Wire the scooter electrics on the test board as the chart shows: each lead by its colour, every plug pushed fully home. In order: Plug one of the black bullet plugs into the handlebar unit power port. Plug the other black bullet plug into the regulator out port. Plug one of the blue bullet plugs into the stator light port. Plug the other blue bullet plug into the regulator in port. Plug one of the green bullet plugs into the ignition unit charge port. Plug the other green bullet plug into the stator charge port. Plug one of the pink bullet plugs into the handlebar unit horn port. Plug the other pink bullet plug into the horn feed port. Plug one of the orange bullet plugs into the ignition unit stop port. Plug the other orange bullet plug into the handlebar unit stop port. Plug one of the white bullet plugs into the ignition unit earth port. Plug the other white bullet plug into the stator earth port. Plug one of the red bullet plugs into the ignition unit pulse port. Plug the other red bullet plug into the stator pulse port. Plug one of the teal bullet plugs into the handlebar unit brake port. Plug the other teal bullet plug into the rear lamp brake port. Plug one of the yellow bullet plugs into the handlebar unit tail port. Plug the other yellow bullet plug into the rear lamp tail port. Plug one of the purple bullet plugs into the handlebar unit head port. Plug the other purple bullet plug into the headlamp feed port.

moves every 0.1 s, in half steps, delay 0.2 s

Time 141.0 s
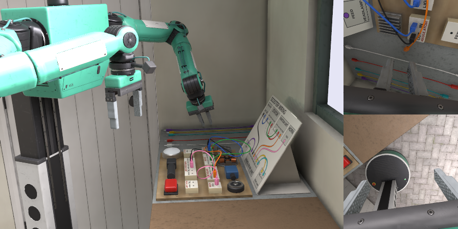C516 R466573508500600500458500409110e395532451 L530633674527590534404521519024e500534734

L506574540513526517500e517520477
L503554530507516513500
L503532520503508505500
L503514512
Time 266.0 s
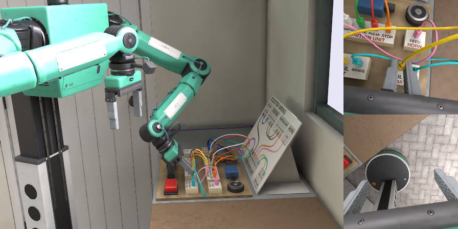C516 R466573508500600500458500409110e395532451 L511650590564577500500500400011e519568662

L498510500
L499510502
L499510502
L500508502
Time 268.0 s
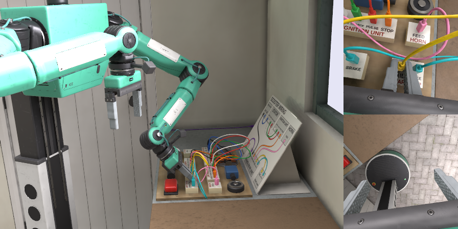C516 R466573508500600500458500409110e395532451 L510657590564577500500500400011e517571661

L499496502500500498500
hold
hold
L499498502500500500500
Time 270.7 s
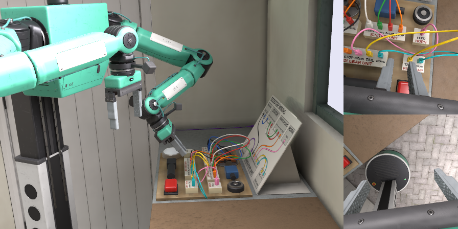C516 R466573508500600501458500409110e395532451 L503628600552585503497506400024e525554675

L494450598511504526500e487440613
L492474614511504526500e470446627
L492490624511504526500
L491498628511506526500
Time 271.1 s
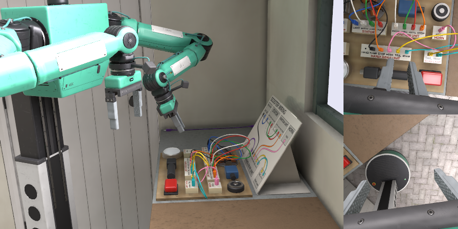C516 R466573508500600501458500409110e395532451 L502615616538592507492511401024e524544692

L491500628508506525500
L491500628508504525500
L489500629509504527500
L489500627509506527500
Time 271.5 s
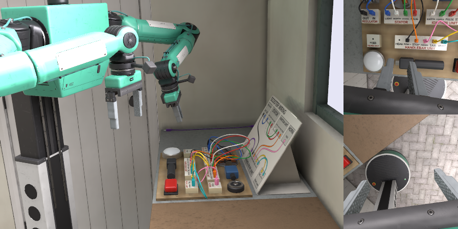C516 R466573508500600500458500409110e395532451 L500613646518598513484516403024e504532730

L491500626509506527500
L491498626508504525500
L491498626509504527500
L491498626507506527500
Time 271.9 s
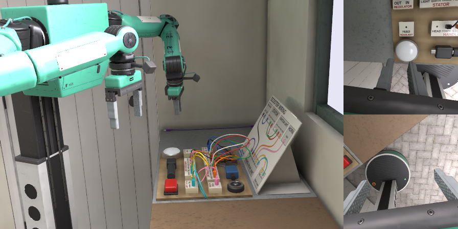C516 R466573508500600500458500409110e395532451 L499614673499598518477517404024e480523750

L490498624507506527500e416480536
L488500625506506525500e428488524
L488500625506506525500e440486517
L491498626507506527500e452486514
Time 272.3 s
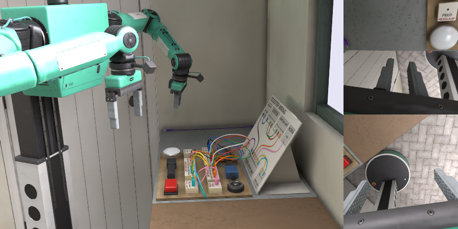C516 R466573508500600500458500409110e395532451 L497614701480595523470516406024e460518758

L490500624507504527500
L491510618505504528500
L491524610505506528500
L493546597504506526500
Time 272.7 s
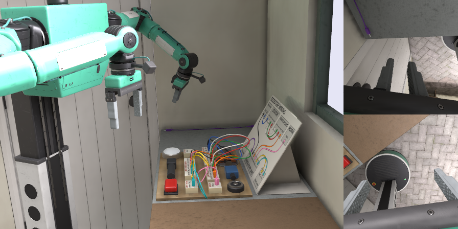C516 R466573508500600500458500409110e395532451 L495614728463589527464513408024e452515760

L495568586504504526500
L495586578505504528500
L495598569504506526500
L493600562504506524500
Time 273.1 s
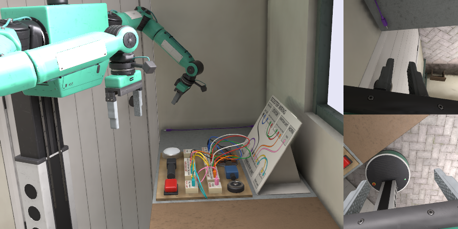C516 R466573508500600500458500409110e395532451 L494626748447579530459507409024e465518756

L489594556503504522500
L485580547502502516500
L484562535502502510500
L485540520501502504500
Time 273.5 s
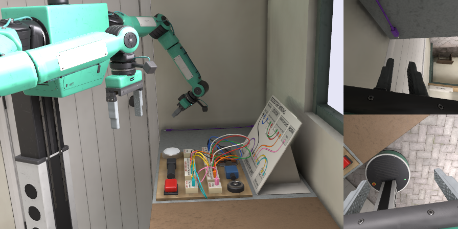C516 R467573508500600500458500409110e395532451 L492647762434567533456501410024e484530746

L486522510
L490508502
hold
hold
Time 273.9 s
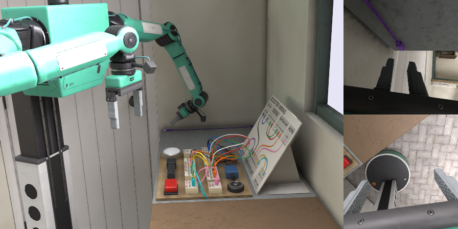C516 R466573508500600500458500409110e395532451 L489655766432565534455500411024e488535743

hold
hold
hold
L497498497
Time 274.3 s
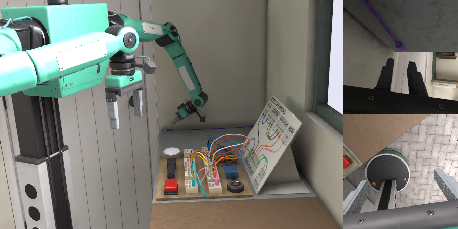C516 R466573508500600500458500409110e395532451 L490656766432565534455500411024e488535743

L497498495
hold
hold
L496500501500500500510
L487508507
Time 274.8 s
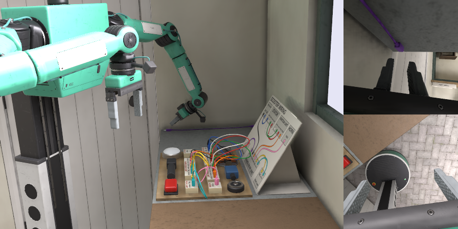C516 R466573508500600500458500409110e395532451 L489656766432565534455500411024e488535743

L476520512500502500500
L469532518500504500500
L469536518
L478528512
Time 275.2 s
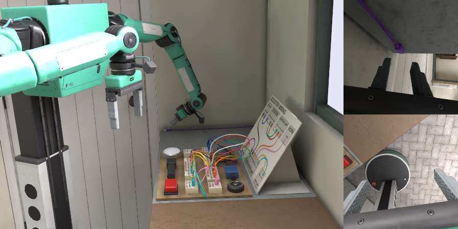C516 R466573508500600500458500409110e395532451 L487658767432565535454500411034e488536743

L487518505
L494510501
L496506499
L498504499
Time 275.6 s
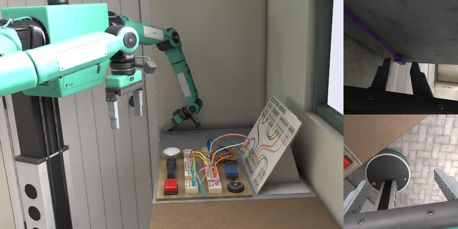C516 R466573508500600500458500409110e395532451 L483665770432565535453500411034e490542740

L498502499
hold
L498502499500500500466
hold
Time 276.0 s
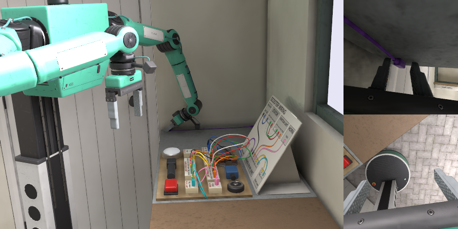C516 R466573508500600500458500409110e395532451 L483666770432565535453500411034e490543740

hold
L498502500
hold
hold
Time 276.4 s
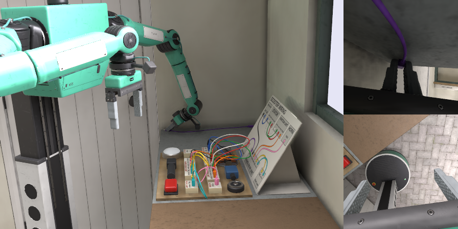C516 R466573508500600500458500409110e395532451 L483666770432564536454500411011e490543740

L500494500
L501482498500500498500
L506460490500500494500
L509440477499500490500
L511418462498498482500
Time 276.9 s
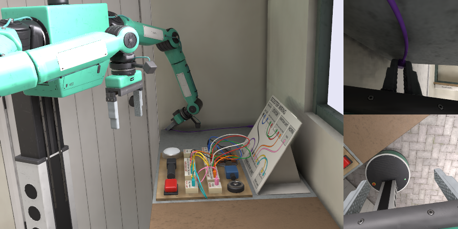C516 R467573508500600500458500409110e395532451 L484662769434566536453501412011e488538742

L512402450498496476500
L512394441496494468500
L512392435495494464500
L514390433495494464500
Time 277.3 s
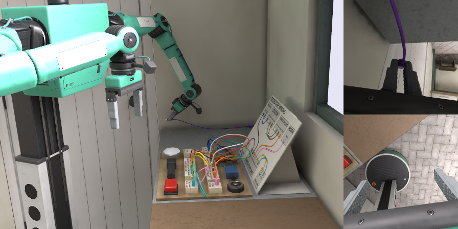C516 R466573508500600500458500409110e395532451 L487643759446577533456507411011e471520754

L517394428495494464500e395450525
L517408419495492464500e407466517
L519426411493492463500e430480509
L524452399493492463500e462494505
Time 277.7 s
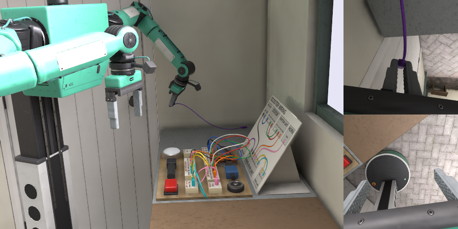C516 R466573508500600500458500409110e395532451 L491623746465589529462515409011e453510759

L527474388491492463500e490508502
L531488379491492463500e516518500
L532494374491492463500e538526497
L532498372489494464500e552530495
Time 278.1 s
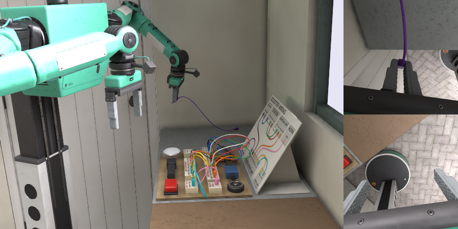C516 R466573508500600500458500409110e395532451 L496614723490597522472519406011e443508761

L530498373489494464500
L530500373486492462500
L530500373486492462500
L529508379487492464500
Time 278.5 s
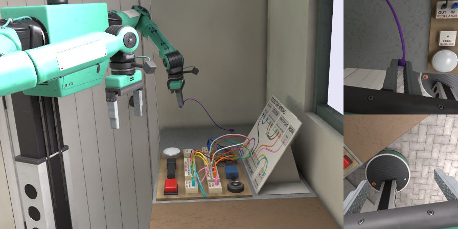C516 R466573508500600500458500409110e395532451 L504614696515598516482518403011e454514759

L527522388487492464500
L524544401487494464500
L520566415485494465500
L513586429483494465500
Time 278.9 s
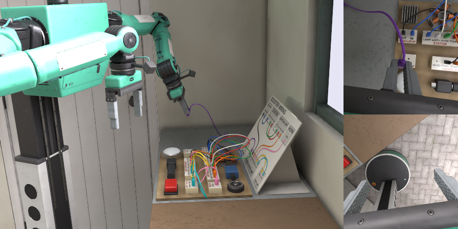C516 R466573508500600500458500409110e395532451 L510617671540591508492512401011e478523750

L508596440486494469500e578590416
L497592449487496474500e559590415
L492578452491498482500
L485558458495498489500
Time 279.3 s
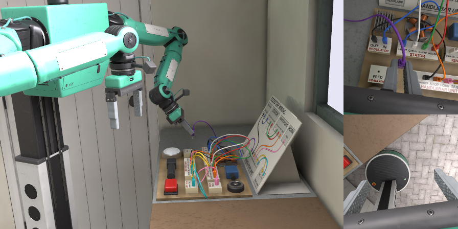C516 R466573508500600500458500409110e395532451 L513636656560580501499503400011e499541733

L483538467
L484522479
L488512486
L494506493
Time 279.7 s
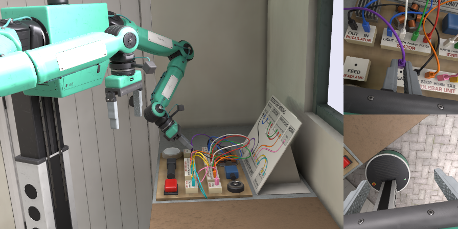C516 R466573508500600500458500409110e395532451 L510648647566575500500500400011e505557719

hold
hold
hold
hold
hold
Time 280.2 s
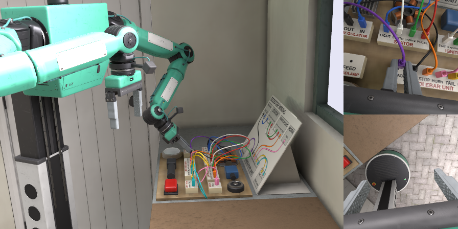C516 R466573508500600500458500409110e395532451 L510649646566576500500500400011e505558718

L499500502
L499500504
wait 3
L496500499
L496506499
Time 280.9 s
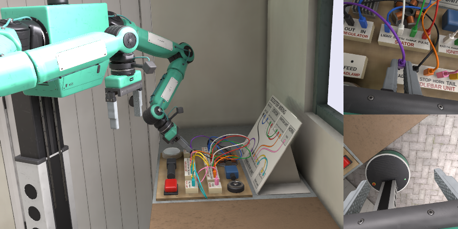C516 R466573508500600500458500409110e395532451 L510649646566576500500500400011e505558718

L498508499
L498510500
L498510500
L498510500e506502490
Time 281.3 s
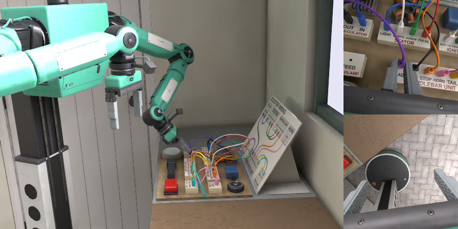C516 R466573508500600500458500409110e395532451 L509651646566576500500500400011e505559717

L498510500
L498510500
L498510500
L498510500
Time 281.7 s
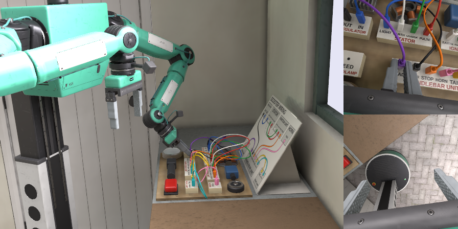C516 R466573508500600500458500409110e395532451 L509654646566575500500500400011e506560716

L498512500
L498512500
L498514500
L498518500
